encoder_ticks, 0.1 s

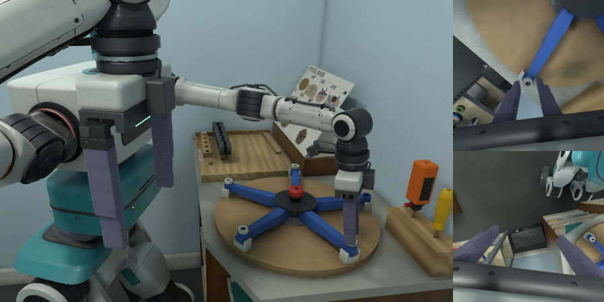R joints 149 70 -107 115 -54 115 -129, 300 -330 1122, 0 0 -100, 0 100 0, 128. L joints 84 0 -77 45 73 -88 29, 622 20 876, 13 -4 -99, 26 97 -1, 35. Torso joints 314. Base. Camera 481 -667 1350, -20 90 -39, 98 22 0
3744,2844,826,3361,1433,3362,577,128,3006,2051,1170,2562,2883,1048,2373,35,314,0,0,2048

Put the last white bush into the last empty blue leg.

3744,2842,827,3361,1434,3361,579,128,3019,2129,1191,2696,2891,994,2451,35,314,0,0,2048
